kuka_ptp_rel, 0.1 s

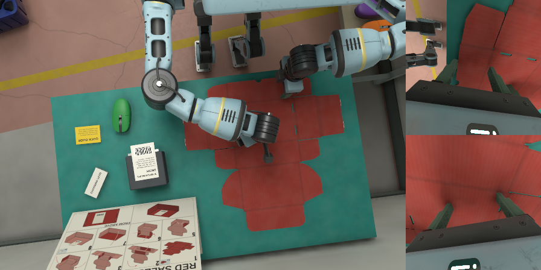R joints 131 12 -96 81 -84 85 -133, 559 -16 815, 2 1 -100, 36 -93 0, 99. L joints 150 32 -109 128 -81 73 0, 403 103 837, 9 -2 -100, 100 -3 9, 70. Torso joints 272. Base. Camera 603 -208 1869, -6 2 -100, 13 99 1

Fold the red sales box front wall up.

R: PTP_REL {A1 0.01, A2 0.03, A3 0.00, A4 0.06, A5 0.00, A6 -0.01, A7 0.02}
R: GRIP(100.0)
L: PTP_REL {A1 -0.77, A2 -0.22, A3 -0.52, A4 0.25, A5 -1.21, A6 -0.43, A7 0.68}
